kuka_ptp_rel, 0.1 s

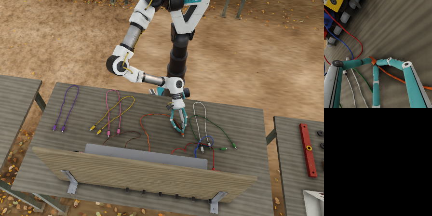R joints 56 41 -119 110 -10 -68 -66, 527 -119 11, 70 2 -71, -71 -2 -70, 15, tips 0 -26 199, 7 -2 196, -7 -2 196. Torso joints 505. Base. Camera 1186 -473 1426, -50 16 -85, 23 97 5

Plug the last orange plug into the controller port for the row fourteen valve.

GRIP(17.8)
SET_thumb({thumb_x 0.0, thumb_y 2.2, thumb_z 0.4})
SET_middle({middle_x 0.1, middle_y 1.6, middle_z 0.4})
